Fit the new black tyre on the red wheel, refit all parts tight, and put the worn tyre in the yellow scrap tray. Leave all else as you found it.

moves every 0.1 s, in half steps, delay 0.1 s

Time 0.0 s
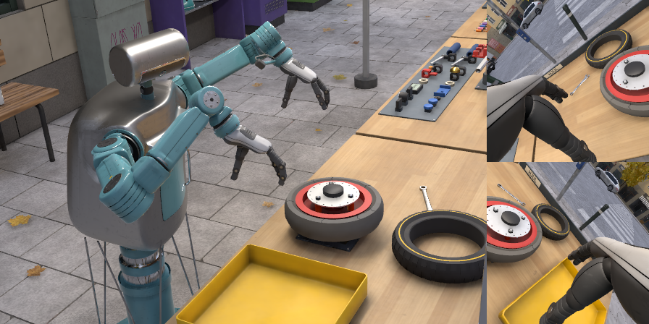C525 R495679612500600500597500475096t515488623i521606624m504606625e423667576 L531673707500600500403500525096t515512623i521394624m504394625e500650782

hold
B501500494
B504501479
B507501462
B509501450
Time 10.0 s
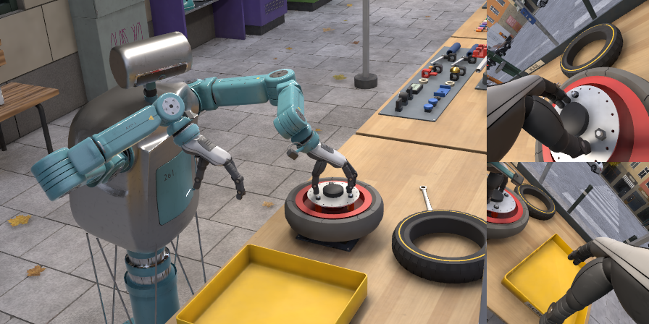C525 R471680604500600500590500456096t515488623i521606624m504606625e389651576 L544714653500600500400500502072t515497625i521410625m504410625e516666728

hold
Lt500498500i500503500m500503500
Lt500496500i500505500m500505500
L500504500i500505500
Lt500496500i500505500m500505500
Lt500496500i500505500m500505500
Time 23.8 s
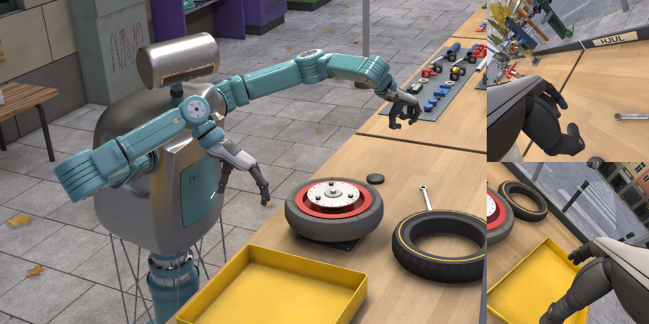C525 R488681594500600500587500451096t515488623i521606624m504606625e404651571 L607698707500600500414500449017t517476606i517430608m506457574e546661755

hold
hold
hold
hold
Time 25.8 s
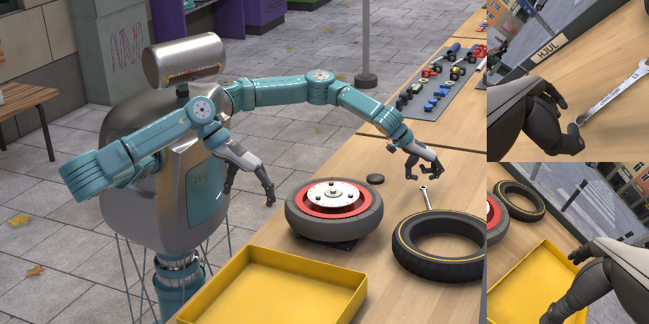C525 R489680594500600500587500451096t515488623i521606624m504606625e405651571 L617739704500600500400500508017t517476606i517430608m506457574e547681762

L500510500
L500520500
L500528500
L501528498
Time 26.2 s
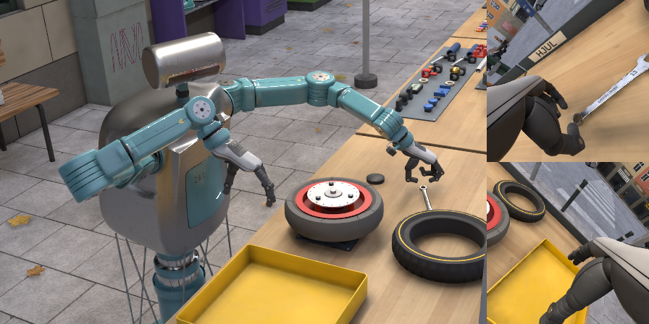C525 R489680594500600500587500451096t515488623i521606624m504606625e405651571 L617743704500600500400500507017t517476606i517430608m506457574e547682762

L500528500
L500524500
L500520500
L500516500
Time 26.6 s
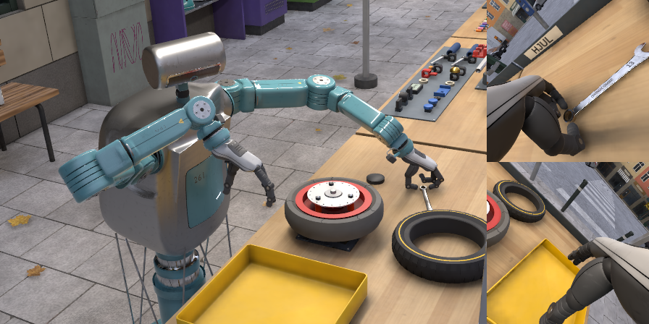C525 R489680594500600500587500451096t515488623i521606624m504606625e405651571 L617748703500600500400500508017t517476606i517431607m506457574e547685761

L498512499
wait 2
Lt500496501i500504501
hold
Li500504501
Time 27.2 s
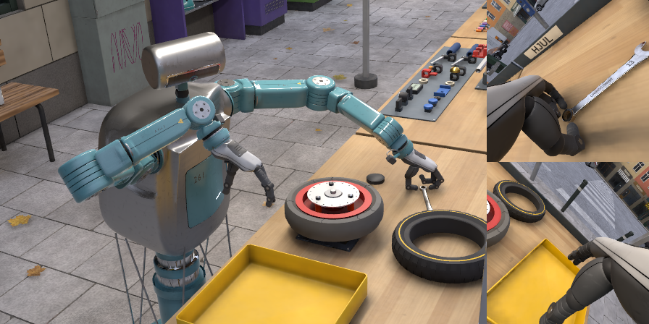C525 R488680594500600500587500451096t515488623i521606624m504606625e405651571 L617748703501600499400501507015t517475606i517432607m506457574e547685761

L499512502t501497500i501504500
Lt501497500i500504500
Lt501497500i500504500
Lt501497501i500504501
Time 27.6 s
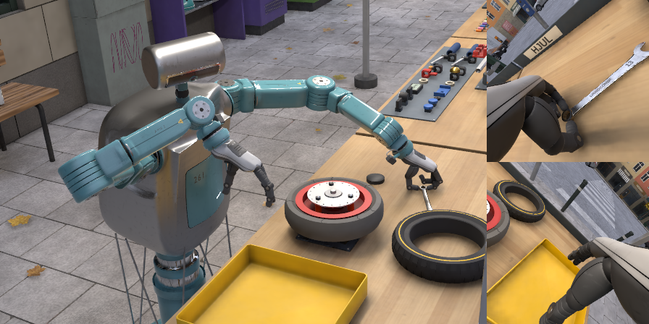C525 R488680594500600500587500451096t515488623i521606624m504606625e405651571 L617748703501600499400501508010t517471606i518437607m506457574e547685761

Lt500497501i500504501
Lt500497501i500504501
Lt500501500i500501500
Lt500499499i500502499m500500499
Lt501496498i501504498m500500497
Lm500500497
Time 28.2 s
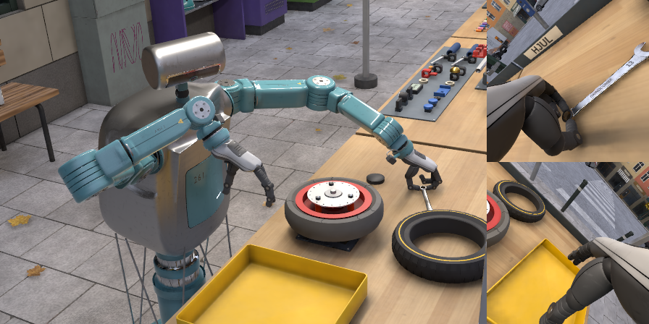C525 R489680594500600500587500451096t515488623i521606624m504606625e405651571 L617748703501600499400501507007t517470606i518439607m506457574e547685761

Lt501495499i501505499m500500497
Lm500500497
Lm500500497
hold
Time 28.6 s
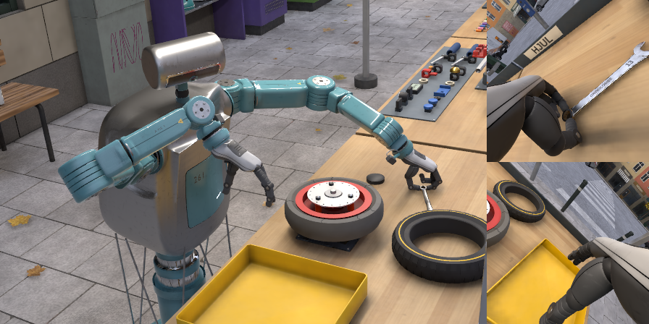C525 R488680594500600500587500451096t515488623i521606624m504606625e405651571 L617748703501600499400501508006t518468606i518439607m506457569e547685761

L499506502m500500497
L498498499
L499478497m500500497
L499452493e502474501
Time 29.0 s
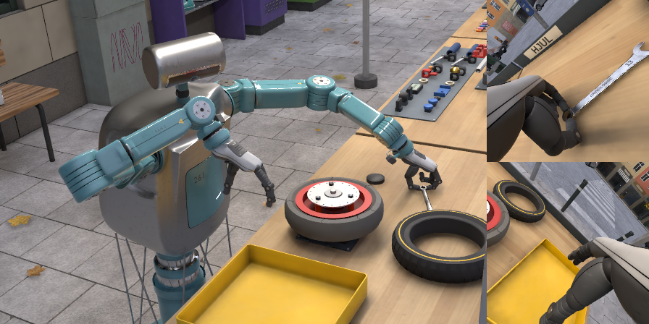C525 R489681594500600500587500451096t515488623i521606624m504606625e405651571 L617747703500600500400500508006t518468606i518439608m506457566e547684761

L499428486i501506497m500499498e505464496
L498416474e505462487
L497412460e504462472
L497414448m500499498e504462459
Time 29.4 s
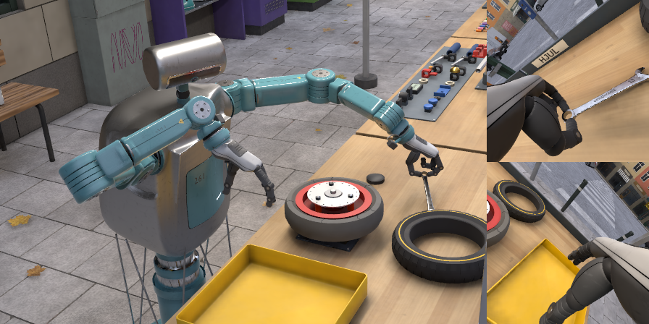C525 R489680594500600500587500451096t515488623i521606624m504606625e405651571 L617730698500600500400500507006t518468607i518439608m506456564e548677758

L494422440
L496434434
L496436441
L496436457
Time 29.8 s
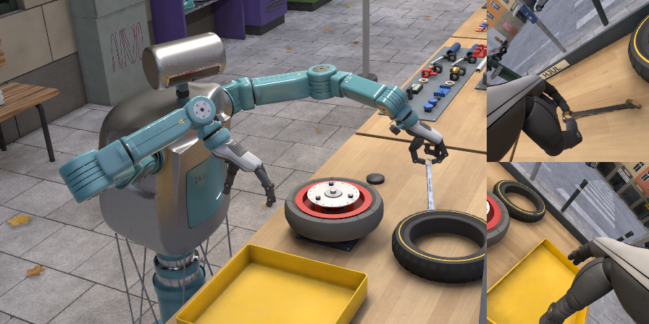C525 R489681594500600500587500451096t515488623i521606624m504606625e405651571 L616715685500600500400500508007t518469607i518439608m506455562e548670747

L499428477
L500414491
L498404499
L499396502e488448477
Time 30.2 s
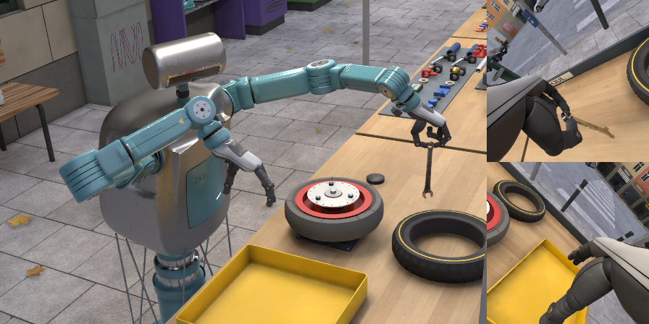C525 R489680594500600500587500451096t515488623i521606624m504606625e405651571 L616697682500600500400500508007t518469607i518439608m506455562e547663741

L500402500e483448472
L500416500
L500438500
L500462500
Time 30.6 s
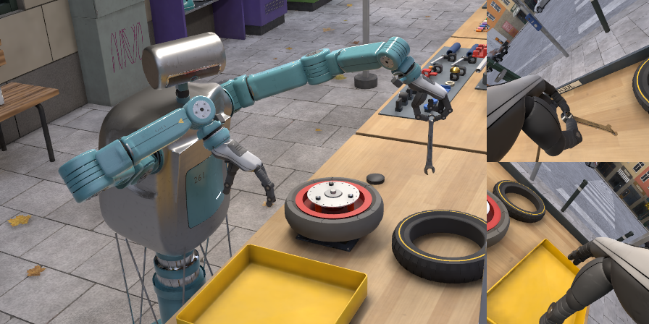C525 R489680594500600500587500451096t515488623i521606624m504606625e405651571 L615679682500600500400500507007t518469607i518439608m506455562e544653735

L500480500
L500492500
hold
hold
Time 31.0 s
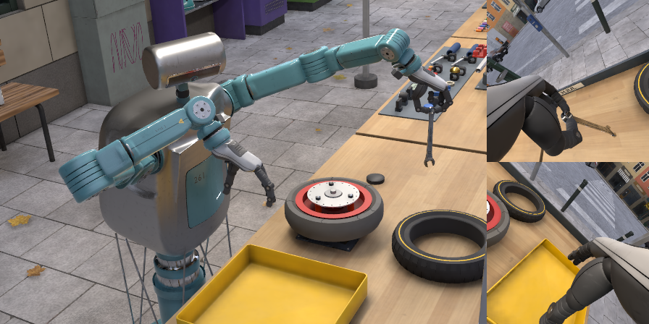C525 R489680594500600500587500451096t515488623i521606624m504606625e405651571 L615676682500600500400500508007t518469607i518439608m506455562e543652734

B499499500
B498492504
B495479511
B492465518
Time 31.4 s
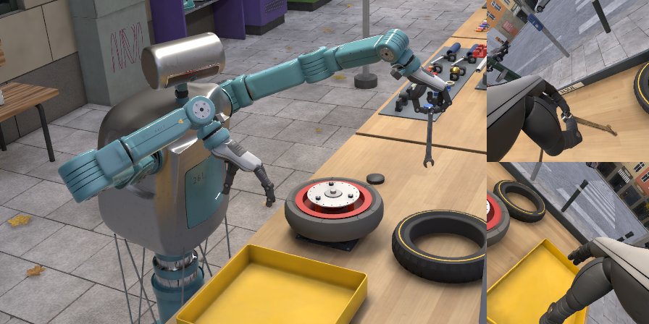C525 R488680592500600500588500452096t515488623i521606624m504606625e404651568 L613677682500600500400500506007t518469607i518439608m506455562e540652733

B490453524
B489446527
B488444528
B489447527
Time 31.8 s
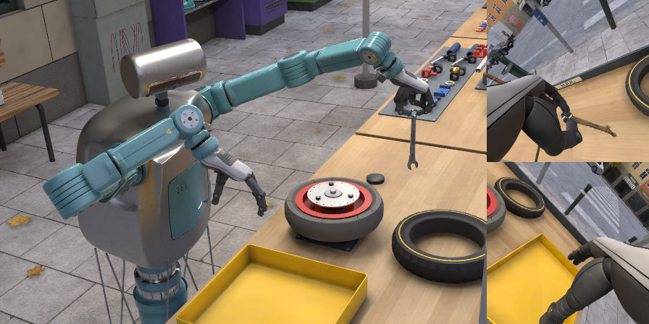C525 R481680579500600500591500459096t515488623i521606624m504606625e400651549 L599676679500600500400500498007t518469607i518439608m506455562e522652724

B490453525
B492463520
B495476512
B498490505
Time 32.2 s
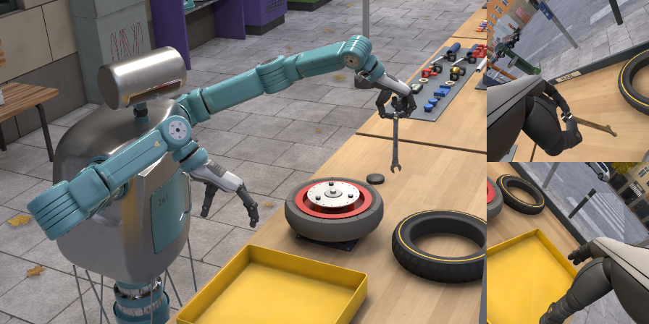C525 R477681570500600500594500465096t515488623i521606624m504606625e398651535 L589676676500600500400500492007t518469607i518439608m506455562e510652717

B497493504
B493483509
B488468517
B484455522
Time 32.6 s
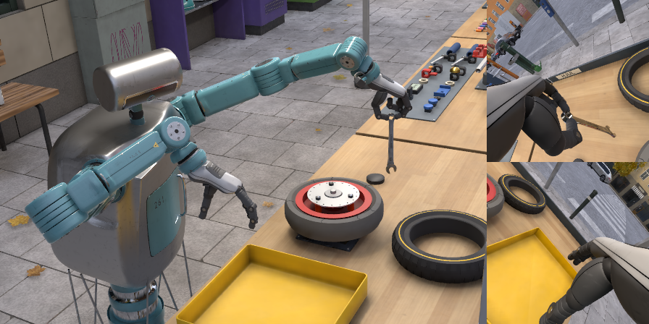C525 R475680567500600500595500468096t515488623i521606624m504606625e397651529 L584677677500600500401500489007t518469607i518439608m506455562e503652714

B481448526
B480446527
B481447527
B483453524
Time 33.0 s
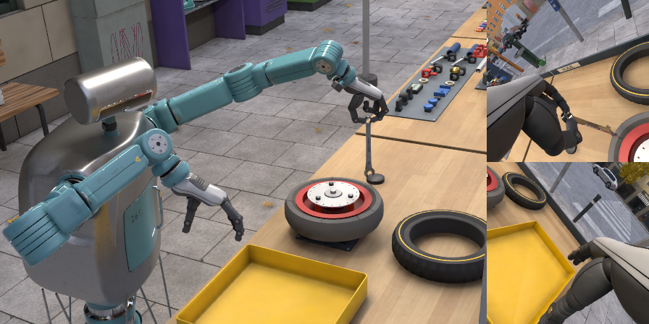C525 R467680554500600500597500475096t515488623i521606624m504606625e392651510 L567676672500600500402500481007t518469607i518439608m506455562e483652704

B486463519
B490475513
B496489506
hold
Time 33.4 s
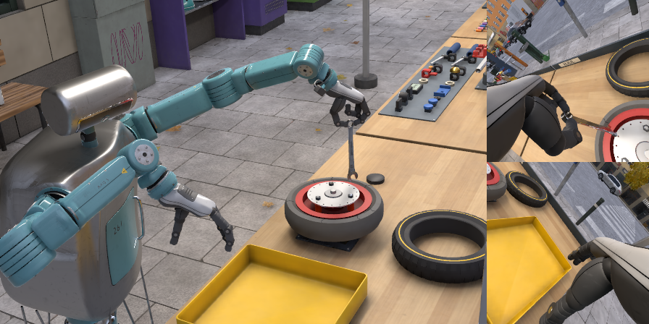C525 R464680547500600500598500480096t515488623i521606624m504606625e391651500 L558676669500600500403500477007t518469607i518439608m506455562e473652698

Lt499496497
hold
hold
hold
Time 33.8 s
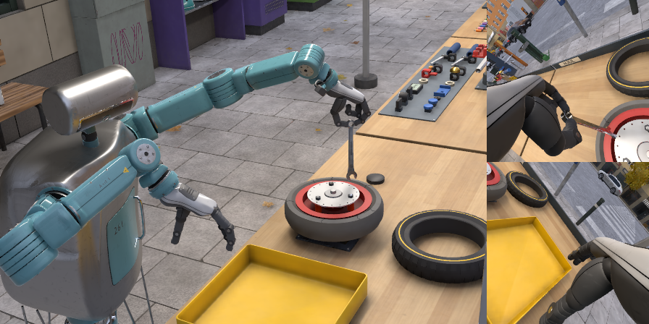C525 R464680548500600500598500479096t515488623i521606624m504606625e391651501 L558676670500600500403500477006t518468606i518439608m506455562e474652698

hold
L500492500
L498482499500502500500
L491476500500512500500
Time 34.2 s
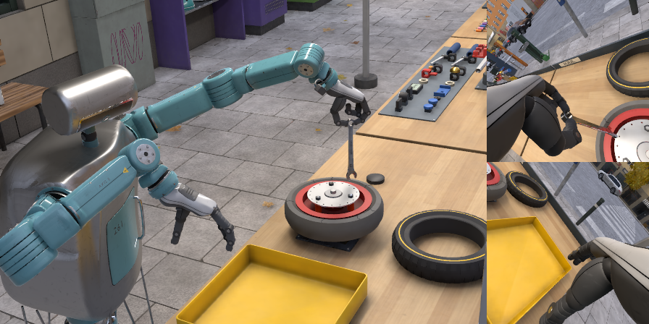C525 R464680548500600500598500479096t515488623i521606624m504606625e391651501 L558675670500600500403500478006t517468606i518439608m506455562e474651697

L484476500500522500500
L473484499500536500500
L465494497500546500500
L463500498500552500500
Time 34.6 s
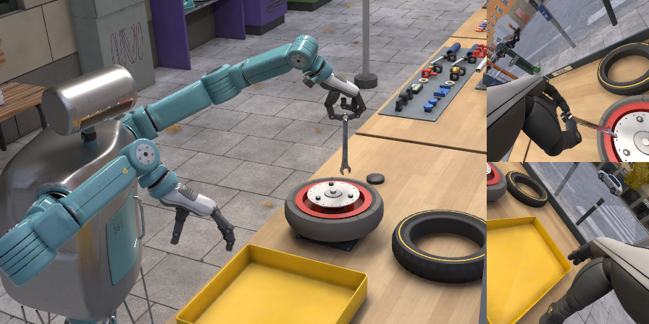C525 R464680548500600500598500479096t515488623i521606624m504606625e391651501 L553671669500600500400500502006t517468606i518439608m506455562e472652706

L462500495499554502500
L462500495499554502500
L462498495499554502500
L467500498499546502500e492510530
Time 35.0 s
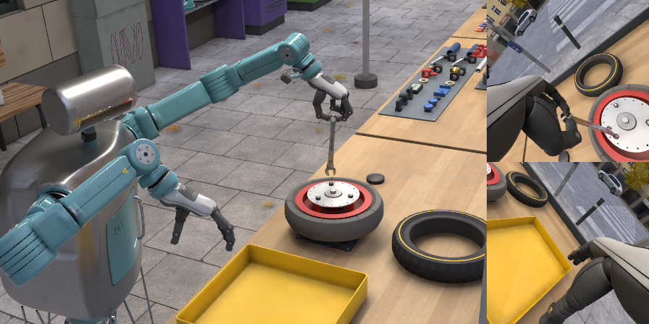C525 R464680548500600500598500479096t515488623i521606624m504606625e391651501 L545671669500600500409500541006t517468606i518439608m506455562e470656715

L473500499500538500500e493506521
L483502498500526500500e496504511
L490504497499514502500
hold
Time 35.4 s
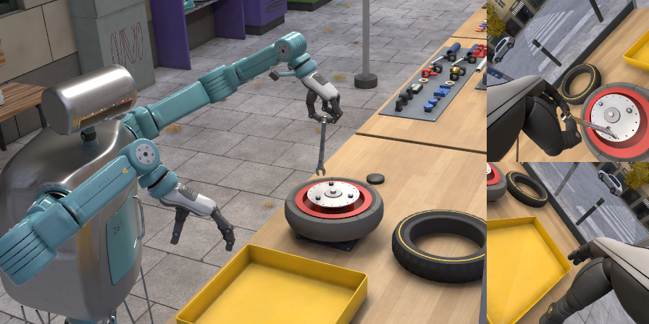C525 R464680548500600500598500479096t515488623i521606624m504606625e391650501 L541672668500600500419500559006t517468606i518439608m506455562e469657719

hold
hold
L494504494
L485506485
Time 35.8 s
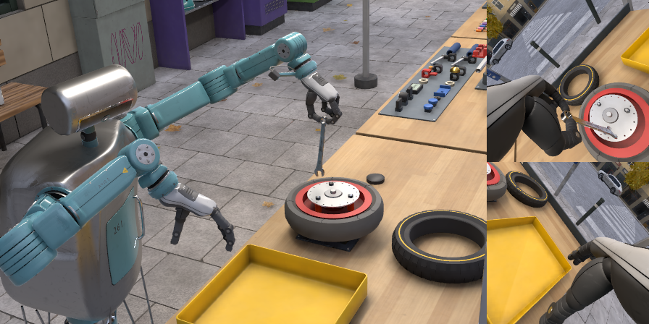C525 R464680548500600500598500479096t515488623i521606624m504606625e391650501 L540672668500600500419500559006t517468606i518439608m506455562e469657719

L472510473
L464512462
L462514461
L467516466
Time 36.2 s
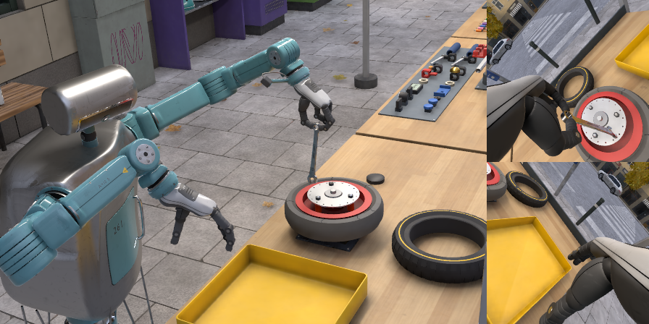C525 R464680548500600500598500479096t515488623i521606624m504606625e391650501 L533675661500600500419500559006t517468606i518439608m506455562e469658721

L479520479500502500500
L495522497
L512518516
L521510528
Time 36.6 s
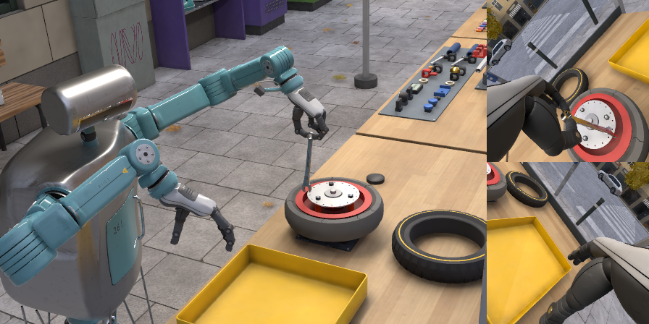C525 R464680548500600500598500479096t515488623i521606624m504606625e391650501 L532679659500600500420500559006t517468606i518439608m506455562e468661723

L525506534
L524506536
L525508537
L527510538e497498505
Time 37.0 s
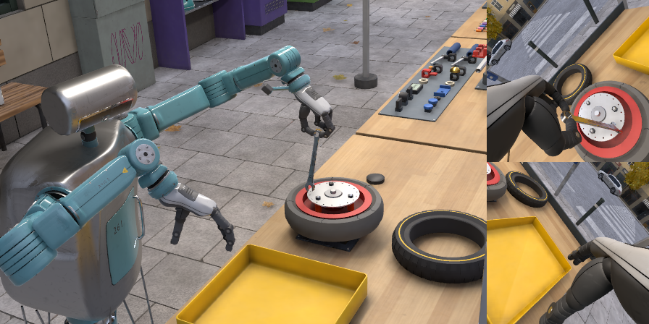C525 R464680548500600500598500479096t515488623i521606624m504606625e391650501 L537680667500600500420500559006t517468606i518439608m506455562e468662724

L534518546
L542528557
L546544562
L546554562
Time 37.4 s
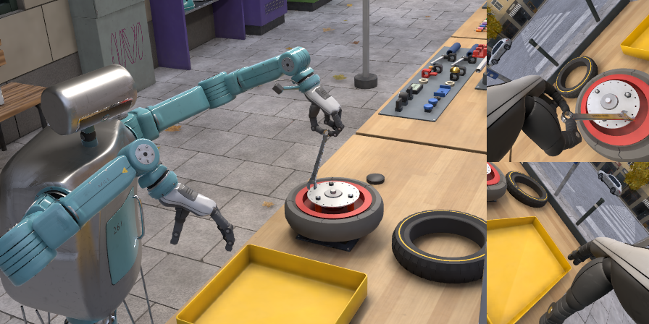C525 R464680548500600500598500479096t515488623i521606624m504606625e391650501 L545686678500600500420500559006t517468606i518439608m506455562e468664724

L542562557
L536568550
L531570540
L522568530
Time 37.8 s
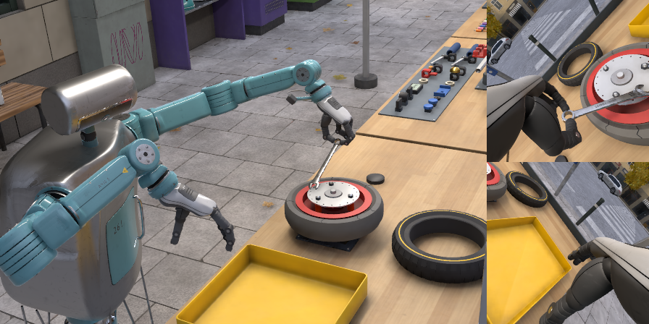C525 R464680548500600500598500479096t515488623i521606624m504606625e391650501 L553701689500600500420500559006t517468606i518439608m506455562e469671724

L513558521
L508548514
L507542508
L506540506
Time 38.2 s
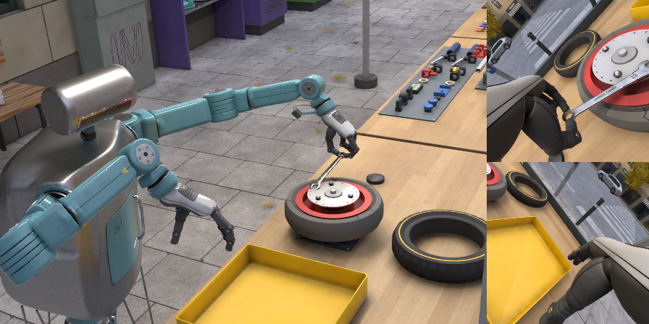C525 R464680548500600500598500479096t515488623i521606624m504606625e391650501 L556712692500600500420500559006t517468606i518439608m506455562e470676724

L504534505
L503524504
L501514503
hold
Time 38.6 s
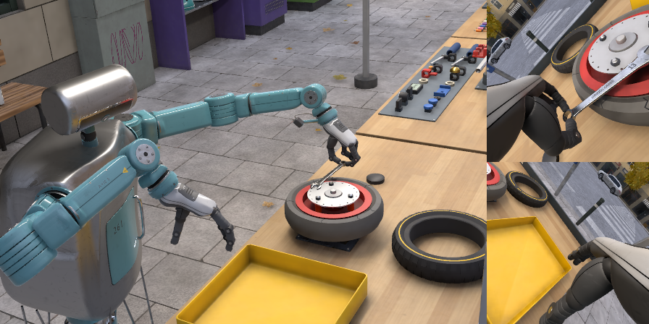C525 R464680548500600500598500479096t515488623i521606624m504606625e391650501 L556717693500600500420500559006t517468606i518439608m506455562e470679724

hold
hold
L496500491500498500500e496492507
L492500482
L487498474500498500500
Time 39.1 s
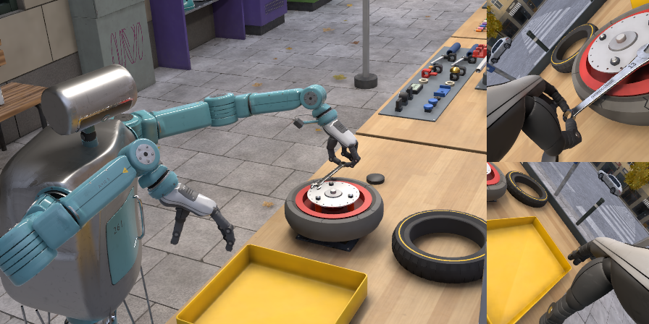C525 R464681548500600500598500479096t515488623i521606624m504606625e391651501 L556718692500600500419500559006t517468606i518439608m506455562e469678725

L484500471500498500500
L482502470500498500500
L484502471500498500500
L490504481
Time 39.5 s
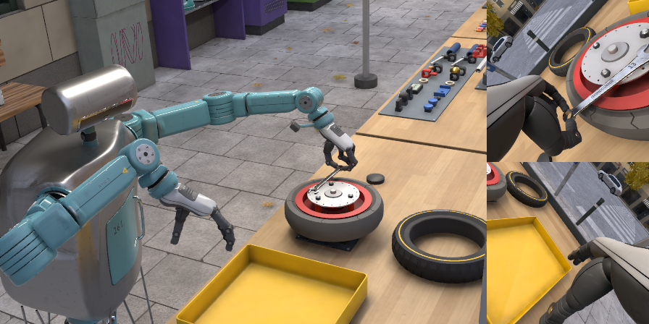C525 R464680548500600500598500479096t515488623i521606624m504606625e391650501 L553718686500600500418500558006t517468606i518439608m506455562e468678727

L494508490
hold
L500502500
hold
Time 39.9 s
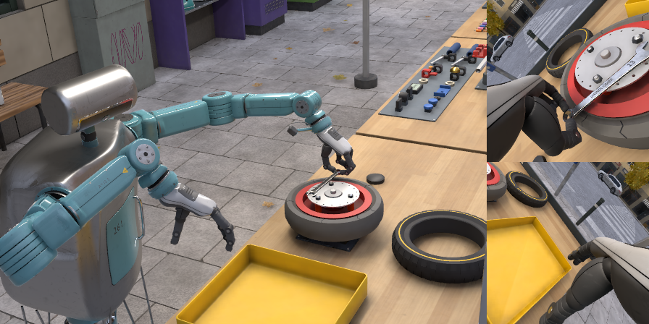C525 R464680548500600500598500479096t515488623i521606624m504606625e391650501 L551719684500600500418500557006t517468606i518439608m506455562e468679728

hold
Lt500498499i500503498
Lt501500500i500501500
Lt500501500i500499500
Lt500502500i500498500
Lt499503500i500498500
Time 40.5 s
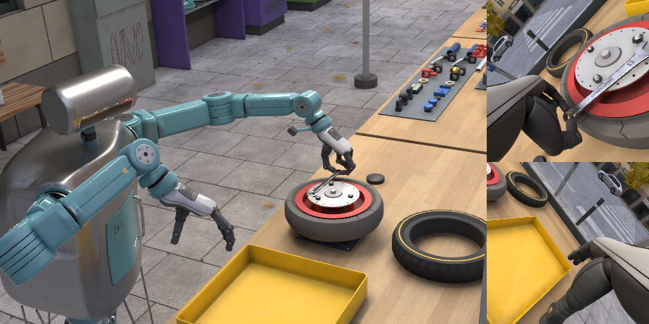C525 R464680548500600500598500479096t515488623i521606624m504606625e391650501 L551719684500600500418500557008t518470607i518437608m506455562e468679728

Lt500503500i500497500
Lt499505500i499495500m500501504
Lt500503500m500502507
Lm500501508
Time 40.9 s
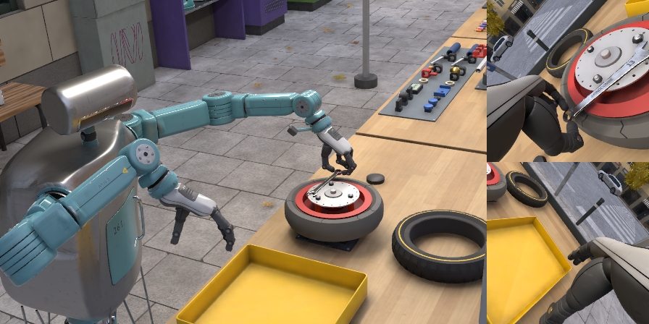C525 R464680548500600500598500479096t515488623i521606624m504606625e391650501 L551719684500600500418500557015t517474606i517433608m506456566e468679728

Lm500500507
Lm500500505
hold
hold
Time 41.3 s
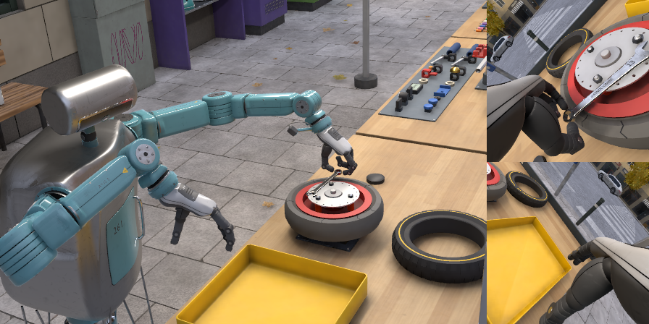C525 R464680548500600500598500479096t515488623i521606624m504606625e391650501 L551719684500600500418500557015t517474606i517432608m506457573e468679728

L500504500m500500501
L502506501
L501506503500502500500
L501506503
hold
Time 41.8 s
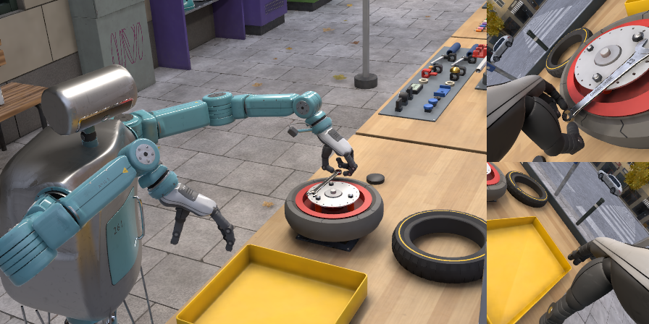C525 R464680548500600500598500479096t515488623i521606624m504606625e391650501 L552720684500600500419500558015t517474606i517432608m506457574e468679728

hold
hold
Lt501495500i501505500
hold
Lt500496500i500505500
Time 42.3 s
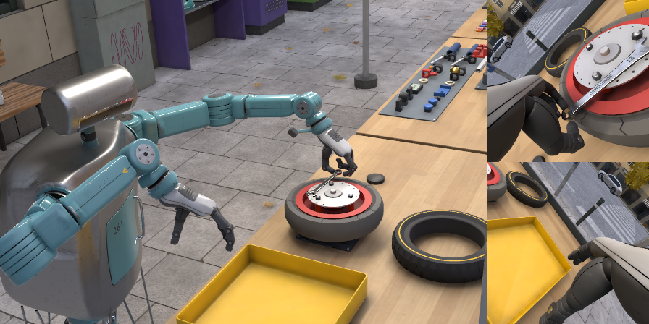C525 R464680548500600500598500479096t515488623i521606624m504606625e391650501 L552720684500600500419500558010t518471607i518435608m506457574e468679728

Lt500498500i501505500
Li501505500
Li500503500
Lt500500499i500501499
